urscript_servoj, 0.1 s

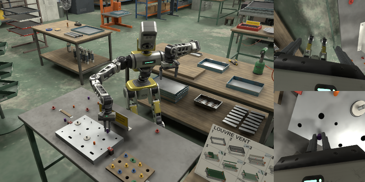R joints 71 60 -69 69 -107 77 29, 548 -471 67, 25 -9 -96, -35 -94 0, 16. L joints 124 18 -95 89 122 -97 71, 401 35 312, 0 0 -100, 0 -100 0, 110. Torso joints 405. Base. Camera 1734 -683 1051, -82 29 -50, 33 94 0
servoj([1.2334, 1.0438, -1.2082, 1.2009, -1.8733, 1.3375, 0.5030]) # right
rq_move(218) # right
servoj([2.1575, 0.3220, -1.6560, 1.5457, 2.1240, -1.6874, 1.2327]) # left
rq_move(0) # left
set_torso([0.405])
set_base([0.000, 0.000, 0.0000])

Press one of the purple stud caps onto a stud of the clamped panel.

servoj([1.1998, 1.0207, -1.2177, 1.1575, -1.8739, 1.2950, 0.4870]) # right
rq_move(255) # right
servoj([2.1522, 0.3094, -1.6593, 1.5258, 2.1219, -1.6904, 1.2242]) # left
set_base([0.000, 0.000, -0.0001])
